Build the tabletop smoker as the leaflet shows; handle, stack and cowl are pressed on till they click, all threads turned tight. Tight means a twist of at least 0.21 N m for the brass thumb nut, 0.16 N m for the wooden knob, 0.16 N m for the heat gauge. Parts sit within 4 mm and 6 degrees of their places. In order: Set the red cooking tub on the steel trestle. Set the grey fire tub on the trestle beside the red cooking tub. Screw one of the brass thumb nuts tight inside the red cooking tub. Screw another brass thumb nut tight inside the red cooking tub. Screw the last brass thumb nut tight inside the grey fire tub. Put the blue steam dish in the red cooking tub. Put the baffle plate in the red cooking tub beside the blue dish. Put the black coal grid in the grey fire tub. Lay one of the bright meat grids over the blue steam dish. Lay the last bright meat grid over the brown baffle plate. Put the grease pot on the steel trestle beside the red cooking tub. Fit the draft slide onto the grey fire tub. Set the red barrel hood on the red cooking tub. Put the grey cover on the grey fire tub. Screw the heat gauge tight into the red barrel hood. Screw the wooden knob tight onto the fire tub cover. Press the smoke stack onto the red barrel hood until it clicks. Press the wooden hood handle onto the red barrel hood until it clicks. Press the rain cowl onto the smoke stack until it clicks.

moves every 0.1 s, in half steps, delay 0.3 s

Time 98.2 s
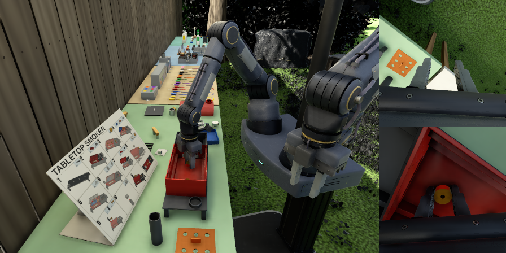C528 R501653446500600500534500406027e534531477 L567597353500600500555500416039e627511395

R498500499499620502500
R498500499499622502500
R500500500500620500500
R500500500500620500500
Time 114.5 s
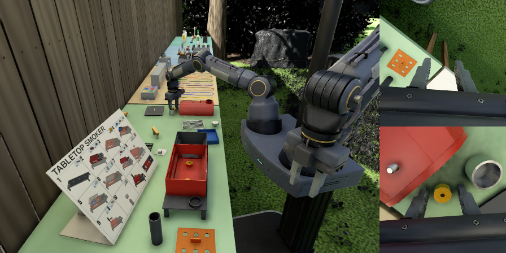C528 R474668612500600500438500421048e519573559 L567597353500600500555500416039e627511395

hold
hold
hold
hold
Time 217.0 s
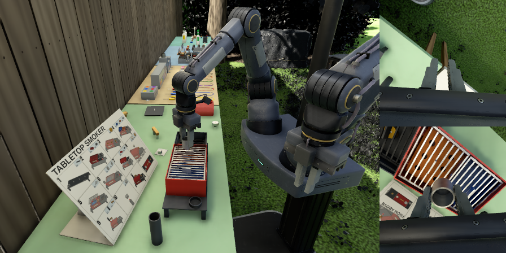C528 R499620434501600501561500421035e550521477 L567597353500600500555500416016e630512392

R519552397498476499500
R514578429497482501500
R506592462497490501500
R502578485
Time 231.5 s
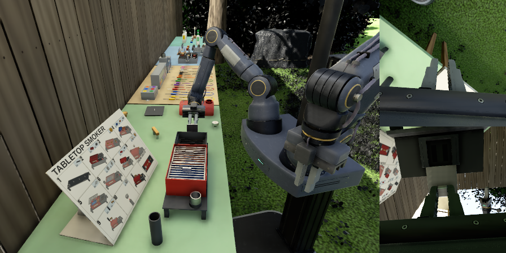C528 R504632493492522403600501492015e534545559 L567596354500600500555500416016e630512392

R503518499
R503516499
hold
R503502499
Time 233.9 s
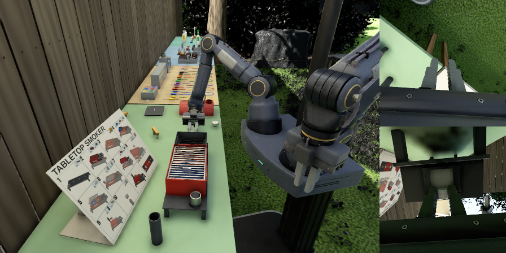C528 R504643492492526404600500492025e530553561 L567597354500600500555500416016e630512392

R503488499
R502472501
R503450515504504489540
R505430538511508469540
R507430567519518448540
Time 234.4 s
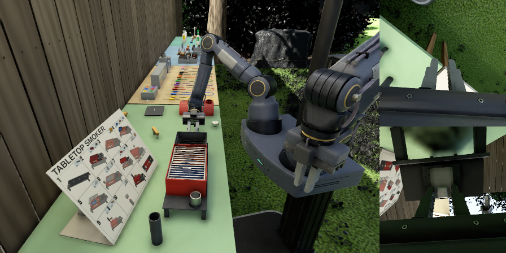C528 R504641492492526404600500492026e530553561 L567597354500600500555500416016e630512392

R509450596526528429540
R510474613528538417540
R509492619531546416500
R509500619532552419500
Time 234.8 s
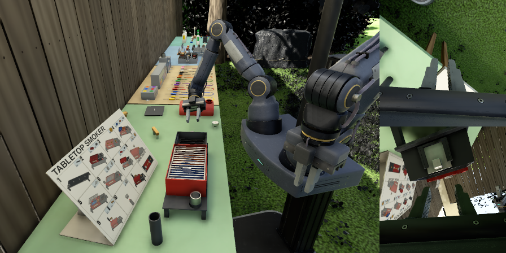C528 R505628506492541409592467477053e543533553 L567597353500600500555500416016e630512392

R509504619531556423500
R510506622532562426500
R508506623533568431500
R509504619532570438500e491494483
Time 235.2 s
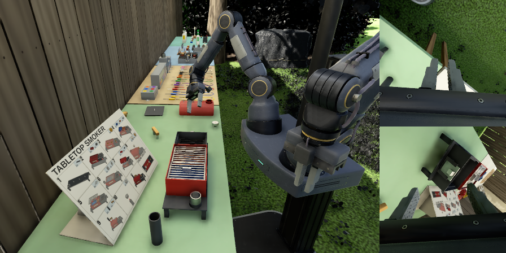C528 R507626528492563422551435443078e549526549 L567597354500600500555500416016e630512392

R509502619534574443500
R507502618535578449500
R508502621534582455500
R508502623535586460500
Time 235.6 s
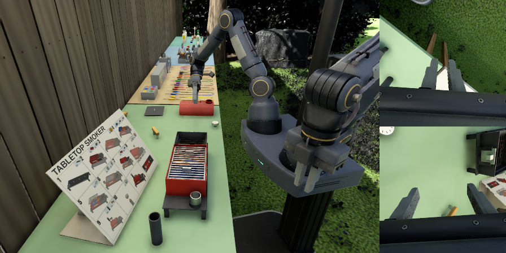C528 R509627555495582444481444419078e549524546 L567597354500600500555500416016e630512392

R510500622535586467500
R510504617536588475500
R509514619537590480500
R508538605531580486500
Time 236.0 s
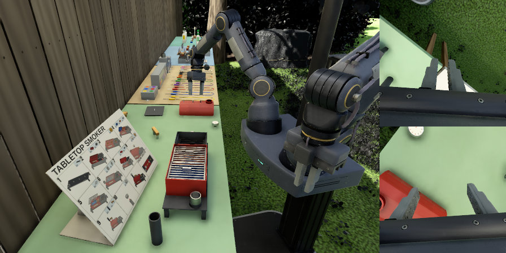C528 R510627581497595470422479441078e545525545 L567597354500600500555500416016e630512392

R505566577525560494500
R504574544515534497500
R503560518507514500500
R503538502
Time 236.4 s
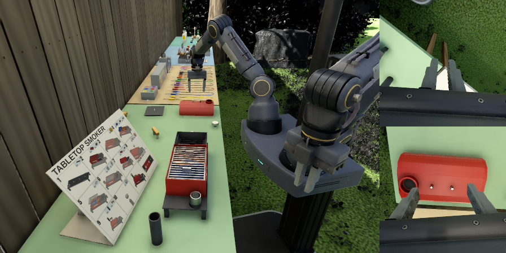C528 R512633605500600495400499495078e537532546 L567597354500600500555500416016e630512392

R502516497
hold
hold
R501512498
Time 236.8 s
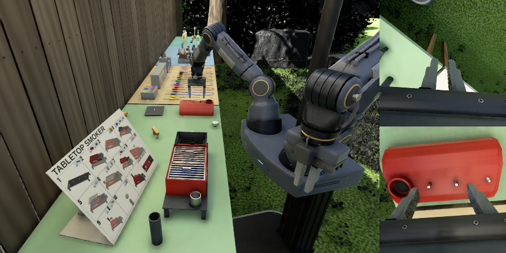C528 R512645609500600500400500506078e531539549 L567597354500600500555500416016e630512392

R502526497
R504532498
R503528499
R500516500
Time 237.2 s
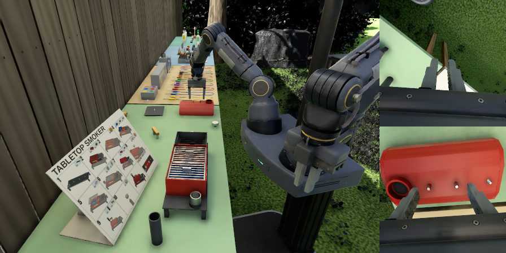C528 R512647609500600500400500506078e531540549 L567597354500600500555500416016e630512392

hold
R503498499
R503498499500500500468
hold
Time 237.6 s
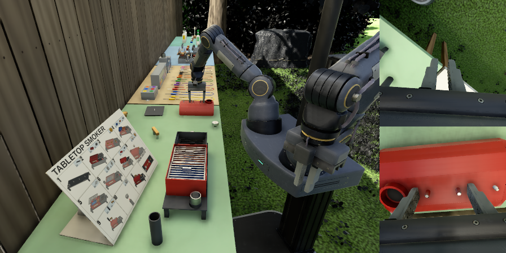C528 R512652609500600500400500506078e529543551 L567597354500600500555500416016e630512392

hold
hold
hold
hold
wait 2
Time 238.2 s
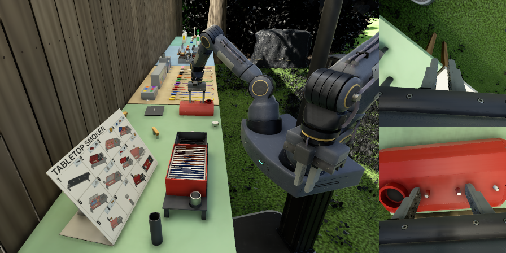C528 R512652609500600500400500506059e529543551 L567597354500600500555500416016e630512392

R503496499
R503488499
R503474499e502490489
R503452499
R501440498
R501444498
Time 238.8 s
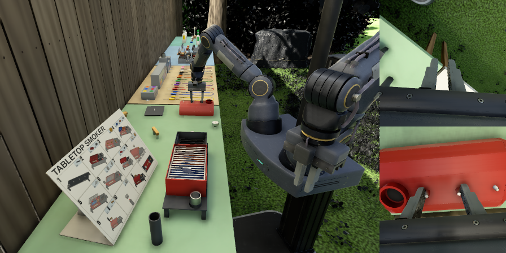C528 R512651609500600500400500506057e529542550 L567597354500600500555500416016e630512392

R503460499
R503478499
hold
hold
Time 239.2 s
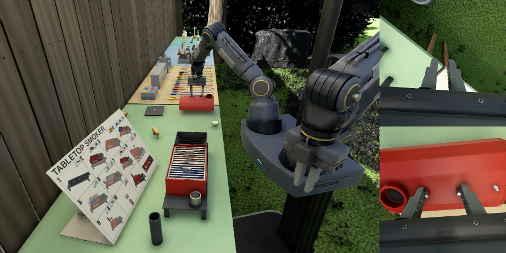C528 R512641609500600500400500506057e532538547 L567596354500600500555500416016e630512392

R502486489500494500500
R501474475500482500500
R499454455502466501500
R498440436500454500500
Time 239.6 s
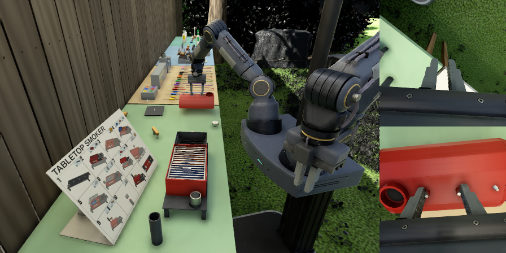C528 R512639609500600500400500506057e532537547 L567597354500600500555500416016e630512392

R496430424499446502500
R498424417499440502500
R498422417500438500500
R497422419500438500500
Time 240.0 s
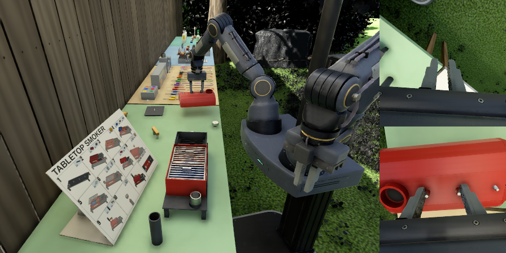C528 R512631600500600500402500482057e538528541 L567597354500600500555500416016e630512392

R497424419498440499500
R496424416498440499500
R495424418499440502500
R497424419499438502500
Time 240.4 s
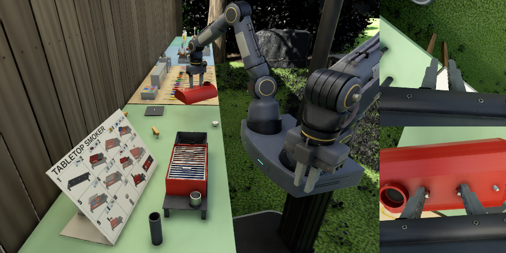C528 R511615583500600501420500440057e557516534 L567597354500600500555500417016e630512392

R497424419500440500500
R495422418500440500500
R493422417497438501500
R495424418497438501500
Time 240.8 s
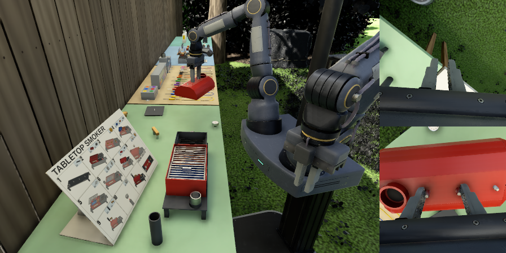C528 R509598563500600500461500408057e580513538 L567597354500600500555500416016e630512392

R496426416500438500500
R496432416500438500500
R494444415500438500500
R494456415500438500500
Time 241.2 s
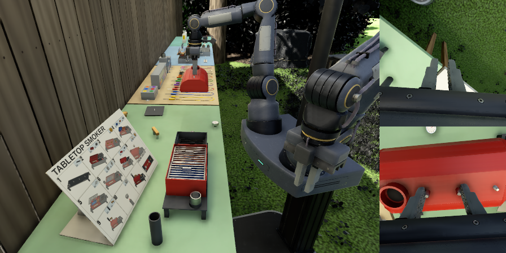C528 R508584548500600500500500400057e585514541 L567597354500600500555500416016e630512392

R496470416500440500500
R496480421500440500500
R497488419500438500500
R497498419500438500500
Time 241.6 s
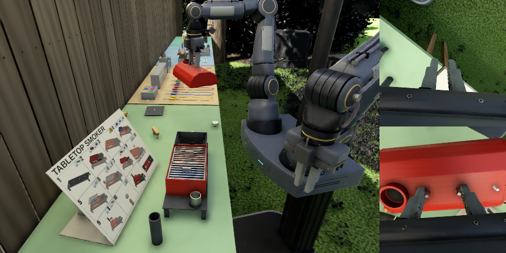C528 R507572529500600500547500412057e584514542 L567597354500600500555500416016e630512392

R497508419497440501500
R497512419497440501500
R496518421500442500500
R497526419502440501500
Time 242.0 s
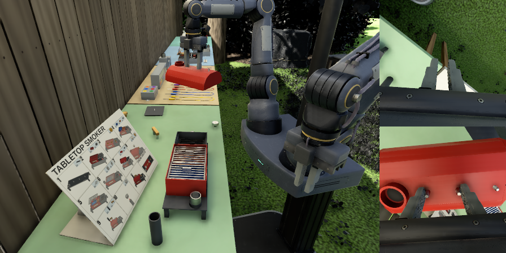C528 R505570512500600501581500442057e579513538 L567597353500600500555500416016e630512392

R497532419500440500500
R498536420500440500500
R496540421500438500500
R496540421499440502500e468498448
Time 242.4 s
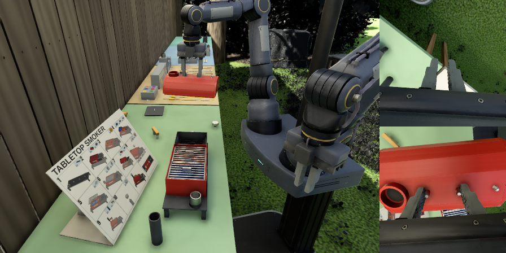C528 R504575494500600500599500484057e572511532 L567597353500600500555500416016e630512392

R497540422499440502500
R497540422500440500500
R496540424500440500500
R496542421500440500500
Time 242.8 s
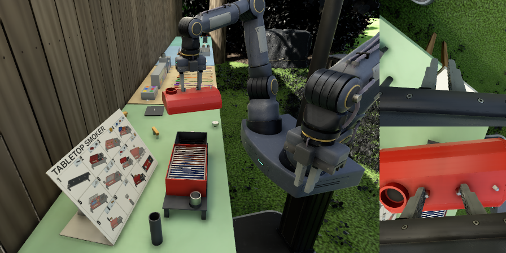C528 R503584476500600500595500531057e564511522 L567597353500600500555500416016e630512392

R496540421500440500500
R496540424500440500500
R497540422499440502500
R496540424497440501500
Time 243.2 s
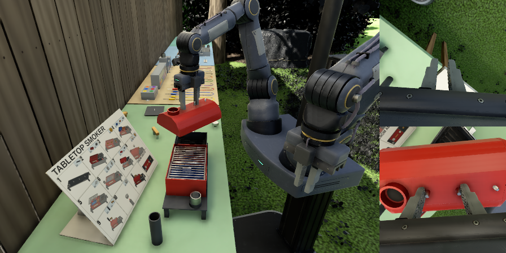C528 R501595458500600501571500571057e555512510 L567597353500600500555500416016e630512392

R496542428498444499500
R496542440500454500500
R500540461500470500500
R502532485499486502500
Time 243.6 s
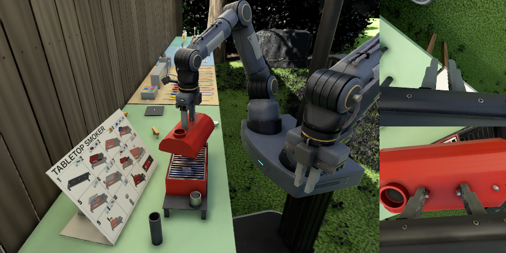C528 R500604441500600500531500595057e546517498 L567597353500600500555500416016e630512393

R500516500
hold
hold
hold
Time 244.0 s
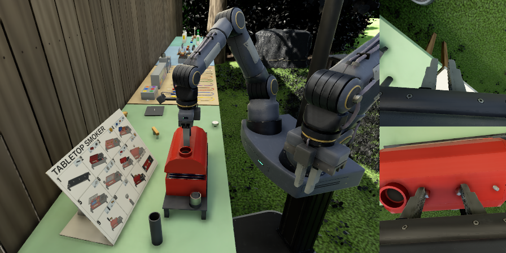C528 R499614431499600500507500600057e539522490 L567597353500600500555500416016e630512393

hold
hold
R502496504
R501496505
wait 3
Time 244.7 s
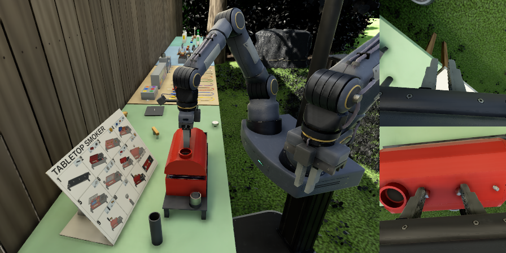C528 R499615432499600500507500600057e539522490 L567597353500600500555500416016e630512393

R503502502
R505510503
R504518505
R502518504
R502516504
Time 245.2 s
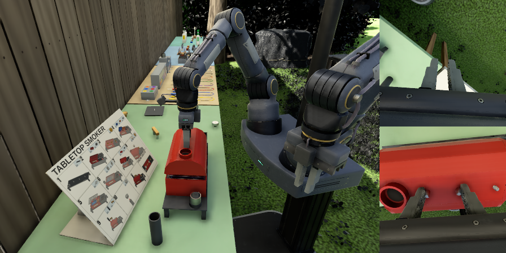C528 R500616432499600500507500600057e539523490 L567597353500600500555500416016e630512393

R502512501
hold
hold
hold
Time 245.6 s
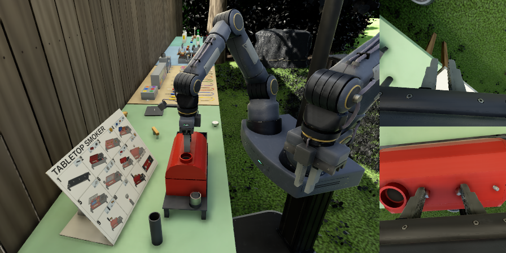C528 R500620432499600500507500600057e538524490 L567597353500600500555500416016e630512393

hold
R501500503500500500512
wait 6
R503498502
R503490502
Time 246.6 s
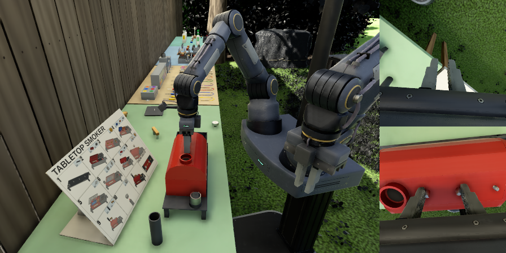C528 R500621432499600500507500600061e538524489 L567597353500600500555500416016e630512392

R502474504500502500500
R497460517499516502460
R488454540498538503460e528476523
R480468565498562503460
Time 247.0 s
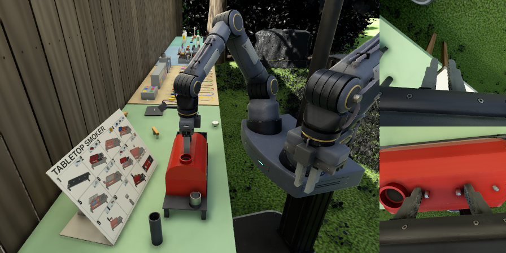C528 R500620432499600500507500600069e538524489 L567597353500600500555500416016e630512392

R474488587497584505500
R470506598496596507464
R469514600495598509500
R468518602493600508500
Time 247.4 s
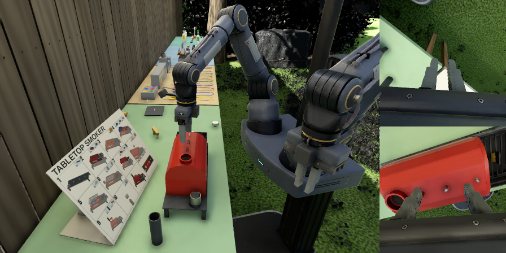C528 R497612440497600499534501594064e543519495 L567597353500600500555500416016e630512392

R469520605492602509500
R470520603490602508500e514492515
R468520602489602507500e510494511
R469520600486600508500e503498511
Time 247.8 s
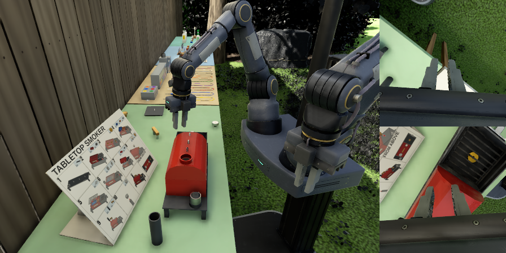C528 R489616464491600499592509538028e549515504 L567597353500600500555500416016e630512392

R469520600485598510500e500500512
R469518600483598509500e495502509
R470518603482600508500
R470520603479600508500
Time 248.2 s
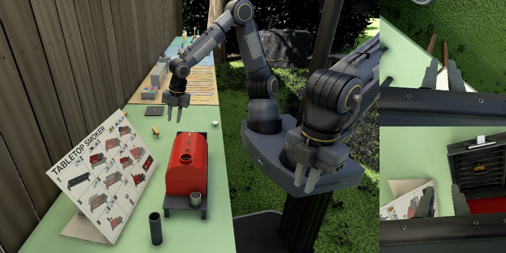C528 R483620483485599500595514471028e550514506 L567597353500600500555500416016e630512392

R468520602479600508500
R468518602477598507500
R468518602474598508500
R468520602474598508500
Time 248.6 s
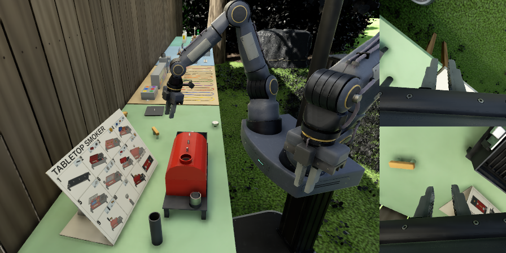C528 R475625508478597499540508409028e546516509 L567597353500600500555500416016e630512392

R468520602472598509500
R469518600470596508500
R470518598470594508500e459532522
R469518600467596508500e456536523
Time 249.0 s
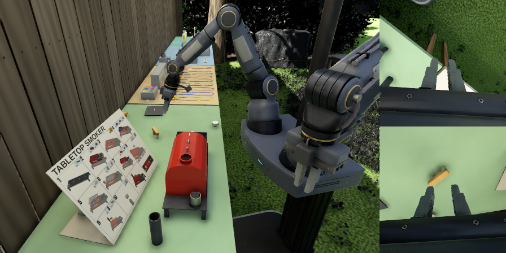C528 R469629527473596500476493403028e540519512 L567597353500600500555500416016e630512392

R470518598467592508500
R470518603464596509500
R469518600463594508500
R468518597463592508500
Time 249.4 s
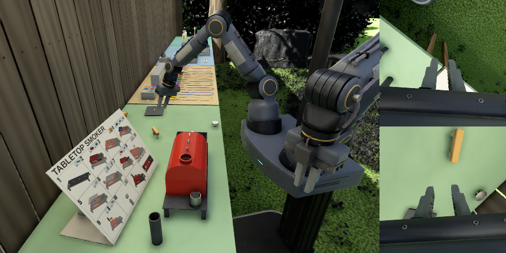C528 R462633549467594499420471447028e531526518 L567597353500600500555500416016e630512392

R469518600460594509500
R469518600457592510500
R469518600457592510500
R469520600455592509500
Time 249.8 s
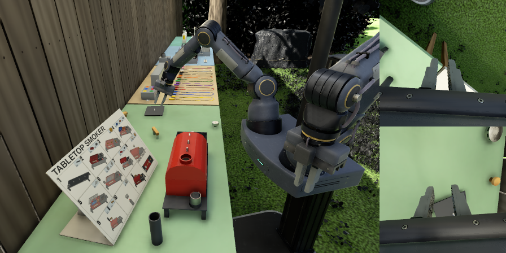C528 R455638571461592499410462521028e522537526 L567597354500600500555500416016e630512392

R467520599455590509500
R472532590458580508500
R479552571465564507500
R487558546476544505500
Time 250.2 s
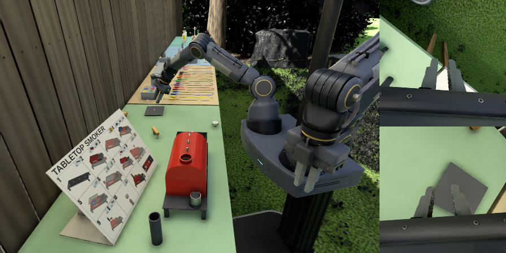C528 R447642593455589499450475583028e515553537 L567597354500600500555500416016e630512392

R493548519489520503500
R498528503
hold
R501500498502500501500
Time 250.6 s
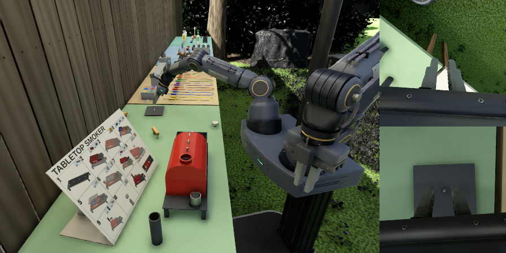C528 R443653609451587499497499600028e513572550 L567597354500600500555500416016e630512392

hold
hold
R503496499
R503498499
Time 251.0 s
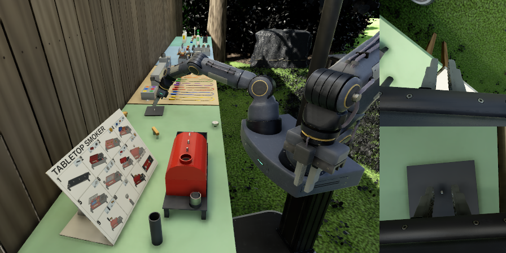C528 R442657609450587499499500600028e513575551 L567597354500600500555500416016e630512392

R502512497e495512497
R501526494e491522495
R500532496e495524501
R501528498
R503516499
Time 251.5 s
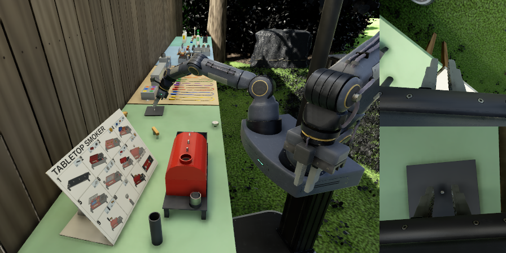C528 R442659609450587499499500600028e513575551 L567597354500600500555500416016e630512392

hold
hold
R503498499500500500472
hold
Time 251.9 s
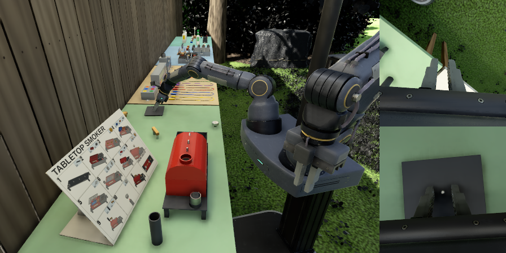C528 R442664609450587499499500600028e512579551 L567597354500600500555500416016e630512392

hold
R503496499
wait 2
R501496498
R501486498
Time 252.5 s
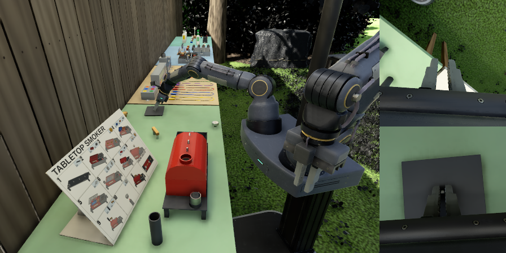C528 R442664609450587499499500600005e512579551 L567597354500600500555500416016e630512392

R501472498
R502452501
R503440499
R503446499
R504462498
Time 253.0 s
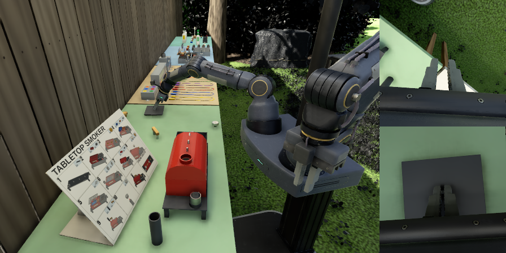C528 R442662609450587499499500600005e512578551 L567597354500600500555500416016e630512392

R503482499
hold
hold
hold
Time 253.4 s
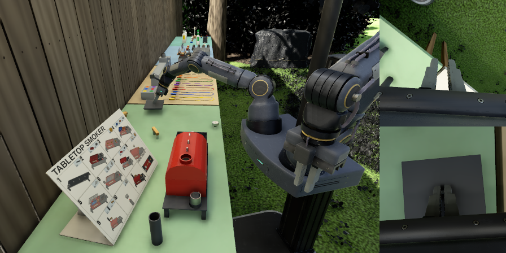C528 R442652609450587499499500600005e513571549 L567597354500600500555500416016e630512392

hold
hold
R502494497
R503494495
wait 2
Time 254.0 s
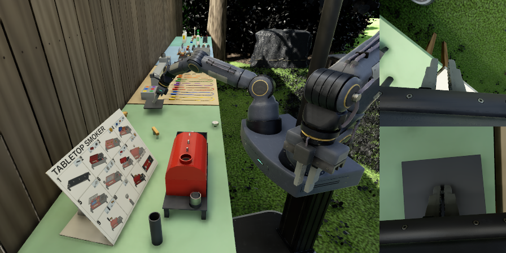C528 R442652609450587499499500600005e513571549 L567597354500600500555500416016e630512392

hold
R508490482500496500500
R518482462502488497500
R531470432503480495500e499440455
R544462410504472493500
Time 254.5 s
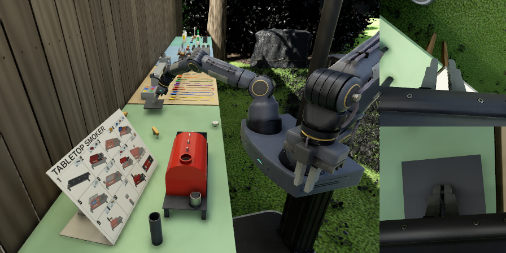C528 R442652608450587499499500600005e513571549 L567597354500600500555500416016e630512392

R552454392505466491500
R556452385503464490500
R557452380502462489500
R558454381501462491500e538422439
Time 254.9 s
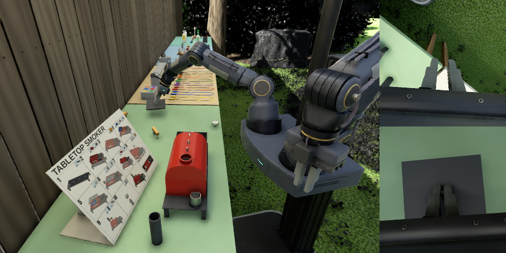C528 R448647595454588495485498599005e513558540 L567597354500600500555500416016e630512392

R558456381501460494500
R558460381500460496500
R559464377499460495500
R559468377499460495500
